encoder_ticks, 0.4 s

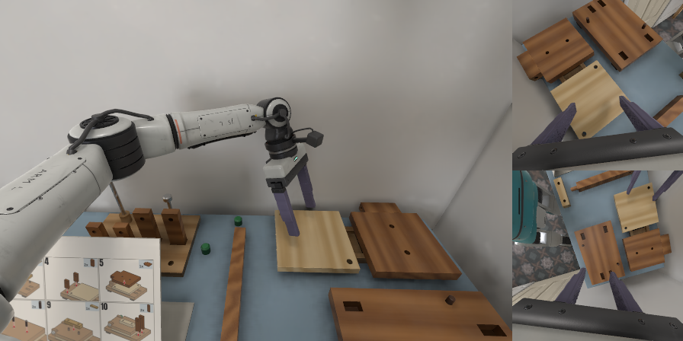R joints 144 30 -125 95 -46 87 -42, 429 -165 323, 0 -1 -100, 100 1 0, 57. L joints 88 32 -88 66 -72 80 -59, 568 134 117, -5 -38 -92, -100 4 4, 104. Torso joints 365. Base. Camera 148 41 533, 73 38 -56, 47 -89 0
3686,2389,631,3130,1525,3033,1575,57,3046,2407,1041,2804,1232,2955,1376,104,365,0,0,2048

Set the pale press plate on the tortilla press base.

3638,2336,618,3104,1518,2976,1953,50,3084,2320,961,2720,1108,3002,1247,104,364,0,0,2048
